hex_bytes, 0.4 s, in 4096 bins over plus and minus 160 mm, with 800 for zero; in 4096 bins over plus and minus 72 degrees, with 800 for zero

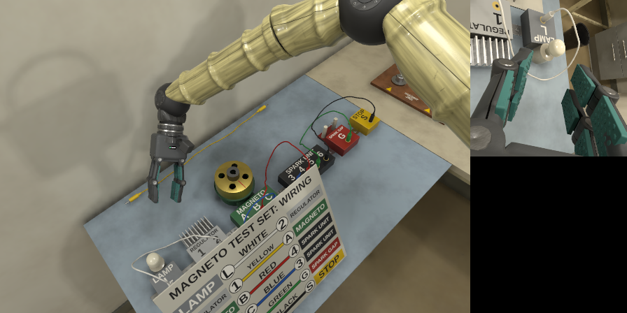R -219 681 393, -14 63 -76, -84 -49 -25, 44. Camera 1626, -5 81 59, 100 7 0

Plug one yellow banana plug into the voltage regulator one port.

6069D08066147BBA9C9AE
